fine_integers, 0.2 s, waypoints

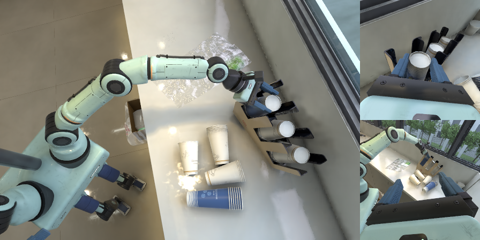R 265 -71 396, 23 96 -16, 89 -14 43, 94. L 551 620 265, 81 21 -55, 11 -97 -21, 55. Camera 545 213 1009, -27 25 -93, 84 53 -10
26524,-7070,39648,-12775,-15899,-15732,9400,55147,61967,26492,-25693,-3,-13443,5494

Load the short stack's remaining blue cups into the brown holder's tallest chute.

26547,-7035,39649,-12784,-15903,-15730,9400,55159,61901,26068,-25769,58,-13365,5317
